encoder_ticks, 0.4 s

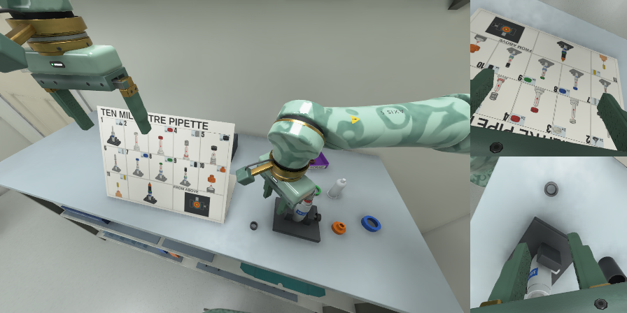R joints 111 27 -96 121 -116 102 -64, 391 -67 137, 0 0 -100, 80 60 0, 40. L joints 157 53 -119 113 164 -116 91, 414 261 320, 0 0 -100, 1 100 0, 110. Torso joints 248. Base. Camera 186 9 485, 71 7 -70, 10 -99 0
3309,2350,961,3429,732,3209,1315,40,3838,2651,690,3337,3911,730,3087,110,248,0,0,2048

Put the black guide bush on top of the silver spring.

3197,2258,898,3387,624,3142,1464,41,3838,2651,690,3337,3911,730,3087,110,248,0,0,2048
